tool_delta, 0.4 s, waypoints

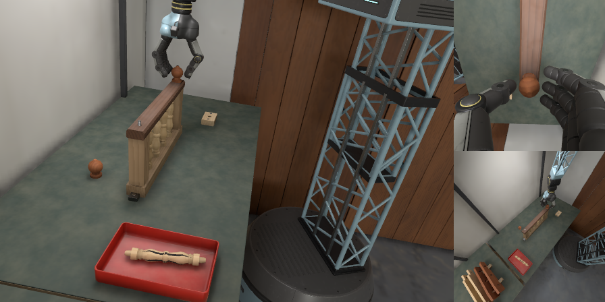R -118 333 1098, -1 100 1, -99 -1 13, 46, tips 0 -36 176, 30 33 178, 0 34 178, -30 33 178. Camera 571, 6 49 87, 99 -13 0

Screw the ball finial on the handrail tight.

R500500500500500399499t500500500i500500500m500500500r500499499
